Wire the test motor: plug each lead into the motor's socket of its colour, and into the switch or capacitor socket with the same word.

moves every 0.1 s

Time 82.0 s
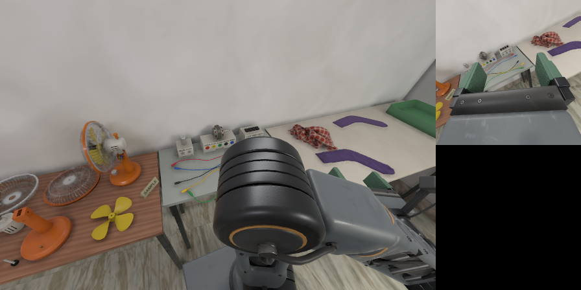C543 R585587316502506600599513498094e512540273

hold
B500500497
B500500488
B500500475
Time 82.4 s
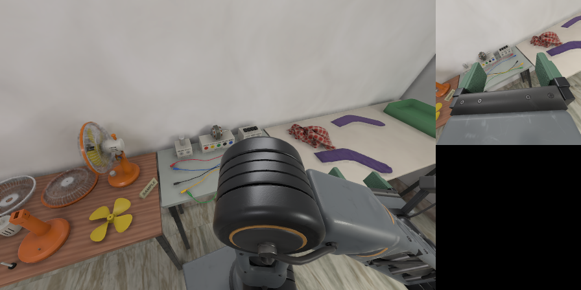C543 R585587316502506600599513498094e512540273

B500500462
B500500451
B500500441
R501500499 B500500433
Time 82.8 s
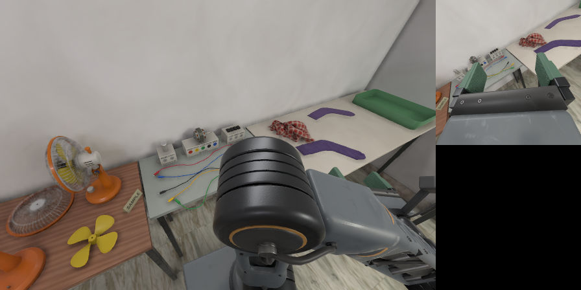C543 R585587316502506600599513498094e512540272

B500500428
B500500423
B500500420
B500500419
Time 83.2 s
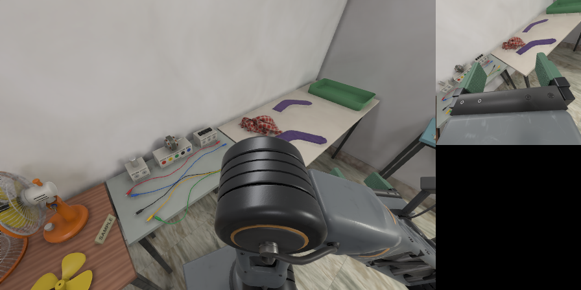C543 R585587316502506600599513498094e512540272

B500500420
B500500423
B500500429
B500500437
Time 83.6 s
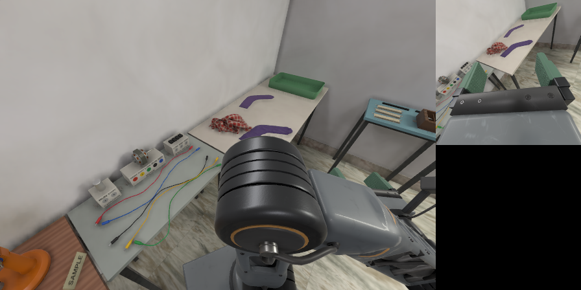C543 R585587316502506600599513498094e512540273

B500500446
B500500456
B500500467
R499500501 B500500479
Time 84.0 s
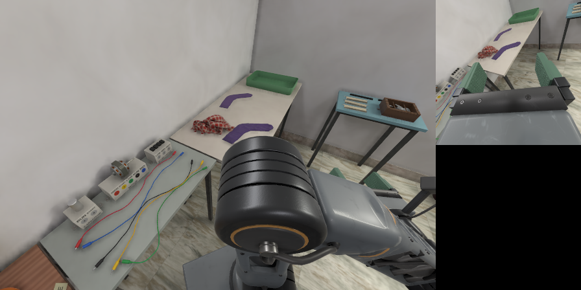C543 R585587316502506600599513498094e512540273

B501500491
B509500499
B524500502
B540500501
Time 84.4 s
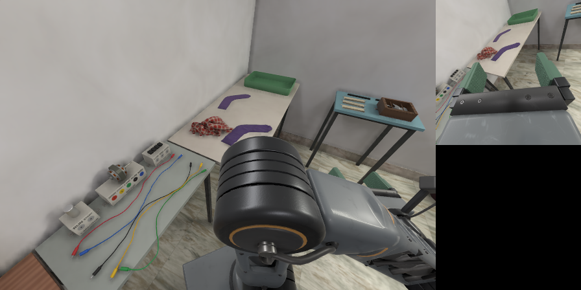C543 R585587316501506600599513498094e513540272

B551500501
B554500500
B551500501
B542500500
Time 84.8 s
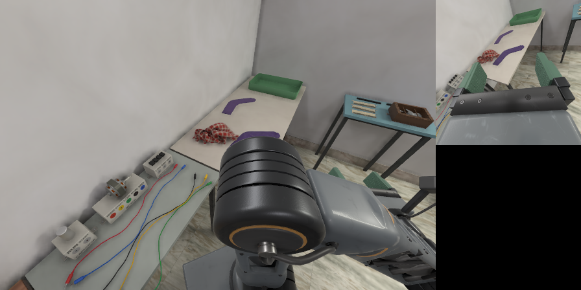C543 R585587316502506600599513498094e513540271

B527500500
B511500502
B501500510
B499500525
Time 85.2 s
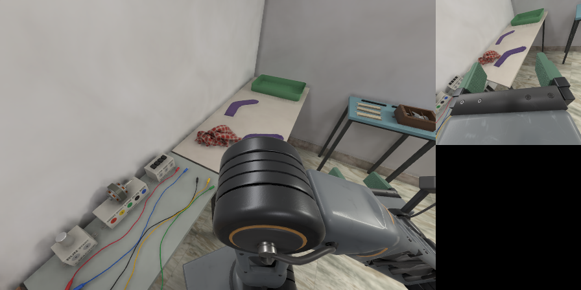C543 R585587316502506600599513498094e512540274

B499500541
R499500501 B500500555
B500500565
B500500572
